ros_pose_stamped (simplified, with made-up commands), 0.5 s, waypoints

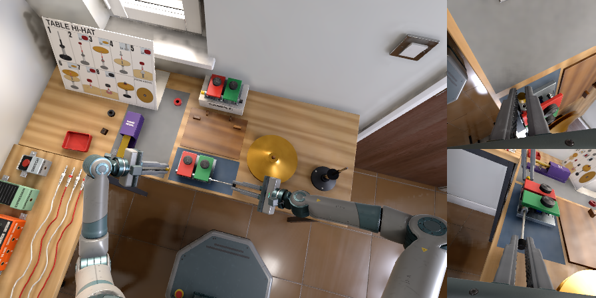R 470 54 30, 9 86 -50, 98 2 21, 13. L 467 344 27, 30 -62 -72, 93 1 37, 13. Base. Camera 313 74 1051, 27 6 -96, 25 -97 1
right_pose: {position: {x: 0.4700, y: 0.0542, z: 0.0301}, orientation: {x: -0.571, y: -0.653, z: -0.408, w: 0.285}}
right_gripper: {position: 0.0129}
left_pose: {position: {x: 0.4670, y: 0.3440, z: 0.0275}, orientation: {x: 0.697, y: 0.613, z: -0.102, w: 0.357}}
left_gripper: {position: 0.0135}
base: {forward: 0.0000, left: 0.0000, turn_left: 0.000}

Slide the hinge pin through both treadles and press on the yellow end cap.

right_pose: {position: {x: 0.4688, y: 0.1308, z: 0.0308}, orientation: {x: -0.571, y: -0.653, z: -0.409, w: 0.285}}
right_gripper: {position: 0.0001}
left_pose: {position: {x: 0.4669, y: 0.3358, z: 0.0267}, orientation: {x: 0.696, y: 0.613, z: -0.104, w: 0.360}}
left_gripper: {position: 0.0000}
